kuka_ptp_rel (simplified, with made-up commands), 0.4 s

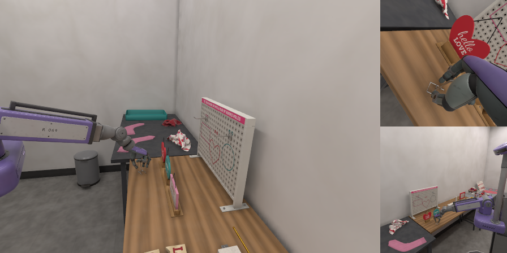R joints -12 73 15 -19 -40 21, 617 94 41, -3 -12 -99, 100 1 -3, 30, tips 22 30 122, 21 68 123, 4 83 123, -8 25 75, -17 29 66. Torso joints 694. Base. Camera 276 -807 567, 57 77 -29, 81 -58 6

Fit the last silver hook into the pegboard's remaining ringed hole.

PTP_REL {A1 -6.58, A2 -1.01, A3 15.5, A4 -21.72, A5 -9.51, A6 18.41}
GRIP(30.2)
